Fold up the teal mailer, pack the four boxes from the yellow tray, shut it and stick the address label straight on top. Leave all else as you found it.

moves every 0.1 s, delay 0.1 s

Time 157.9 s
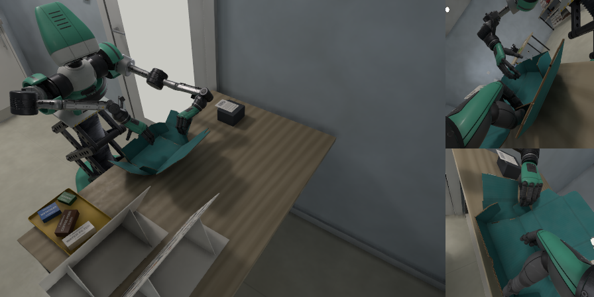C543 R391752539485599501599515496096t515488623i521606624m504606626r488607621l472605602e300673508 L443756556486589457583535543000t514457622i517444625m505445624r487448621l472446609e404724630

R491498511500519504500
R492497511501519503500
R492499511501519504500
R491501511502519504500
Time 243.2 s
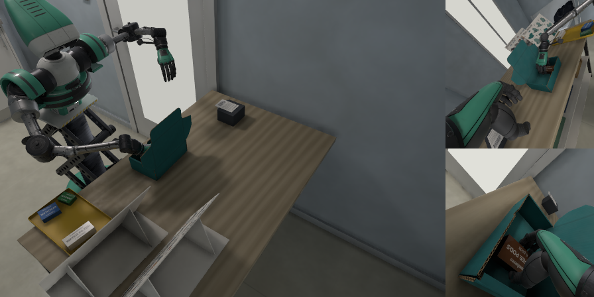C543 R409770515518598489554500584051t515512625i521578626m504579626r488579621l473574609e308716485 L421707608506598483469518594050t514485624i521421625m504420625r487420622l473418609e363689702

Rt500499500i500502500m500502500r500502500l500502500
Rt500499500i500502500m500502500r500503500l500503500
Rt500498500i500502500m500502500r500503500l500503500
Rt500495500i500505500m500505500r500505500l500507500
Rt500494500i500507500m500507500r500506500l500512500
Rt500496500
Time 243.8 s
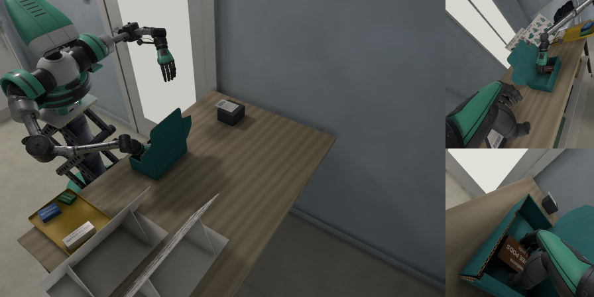C543 R409770515518598489554500584063t515507625i521585626m504585626r488585621l473584610e308716485 L421707608506598483469518594050t514485624i521421625m504420625r487420622l473418609e363689702

Rt500499500
R499498500l500501500
R499491500
R500481500
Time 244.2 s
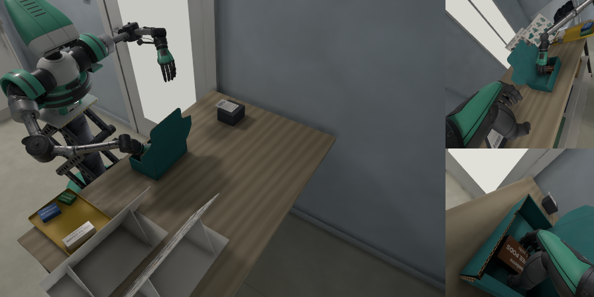C543 R409769515518598489554500584066t515506625i521587626m504588626r487587621l473589609e308716485 L421707608506598483469518594050t514485624i521421625m504420625r487420622l473418609e363689702

R500473500
R500468501
R500462500
R498457498500501501500
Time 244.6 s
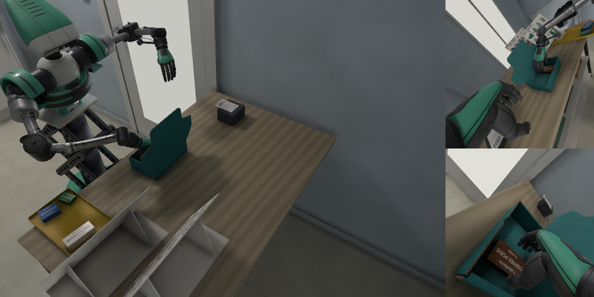C543 R409754515518598489554500584066t515506625i521587626m504588626r487588621l473589609e309712483 L421707608506598483469518594050t514485624i521421625m504420625r487420622l473418609e363689702

R492457491500505500500
R485463482500510500500t500501500i500499500m500499500e483483485
R478477473500514500500t501504500e472486482
R474488467500517500500t500501500
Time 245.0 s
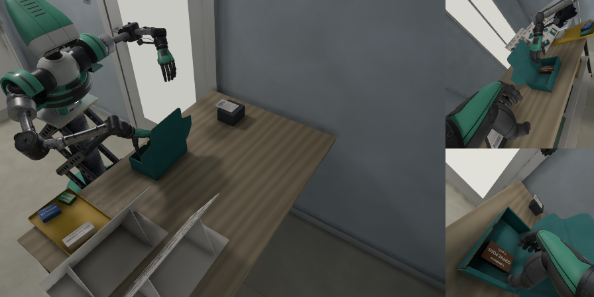C543 R402741507516598486566500575064t515508625i521587626m504587626r487588621l473589609e302705478 L421707608506598483469518594050t514485624i521421625m504420625r487420622l473418609e363688702

R472497465501519501500
R473499465501519501500i500501500r500499500
R473499465500519500500i499500500
R473499465500519500500
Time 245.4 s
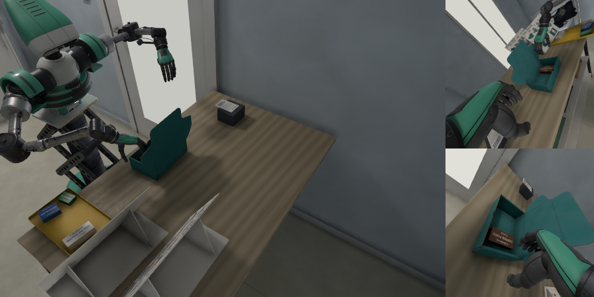C543 R391740492512598483584500554064t515507625i521587626m504587626r488587621l473589609e286703472 L421708608506598483469518594050t514485624i521421625m504420625r487420622l473418609e363688702

R473499464500519500500
R475500464500519501500i500499500m500499500l500499500
R476501463500519501500t500503500
R477501462500519500500t500500499
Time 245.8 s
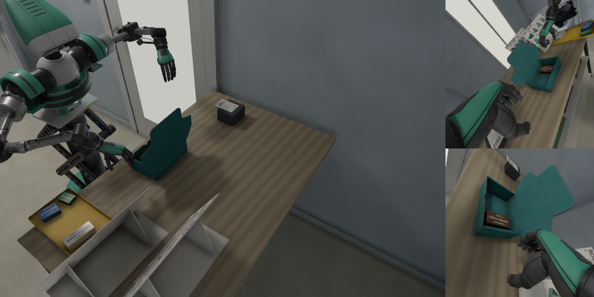C543 R381740479507598481594500533063t515508625i521586626m504586626r488587621l473586610e273700470 L421707608506598483469518594050t514485624i521421625m504420625r487420622l473418609e363688702

R479502461500519500500t500504500m500499500
R480503461500519500500t500499500
R481505460500519501500l499504499
R481504459499519500500
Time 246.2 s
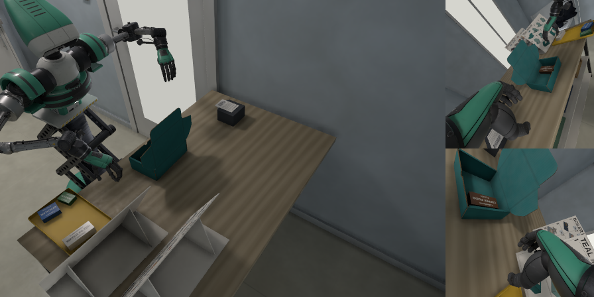C543 R372742461500598480600500503062t515509624i521586626m504585626r488587621l473586610e264697470 L421707608506598483469518594050t514485624i521421625m504420625r487420622l473418609e363688702

R482504459499519500500l499504499
R482504460500519500500i500499500r500499500l499501499
R482504460500519500500l499502499
R481504459500519500500l499500500
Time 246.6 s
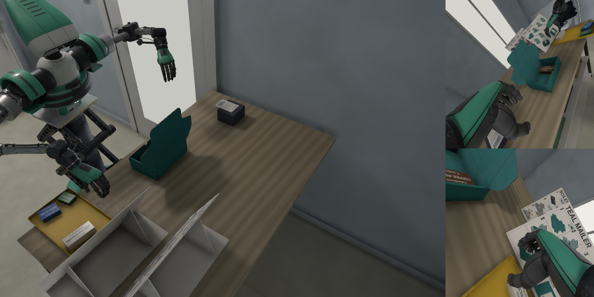C543 R365744447496598480598500479062t515508624i521585626m504585626r488586621l472588609e259695471 L421707608506598483469518594050t514485624i521421625m504420625r487420622l473418609e363688702

R481504459499519500500l500499500
R481504459499519500500t500501500i500499500r500499500
R482504459500519500500t500504500m500499500
R482505459500519501500t500501500
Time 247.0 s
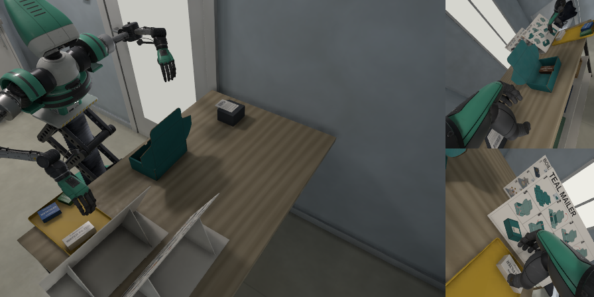C543 R355746428490598483587500450060t515510624i521585626m504585626r488585621l472587609e257695471 L421707608506598483469518594050t514485624i521421625m504420625r487420622l473418609e363688702

R482508460500519501500e504499499
R483511463500517500500
R488517472499513500500
R492524484499508500500
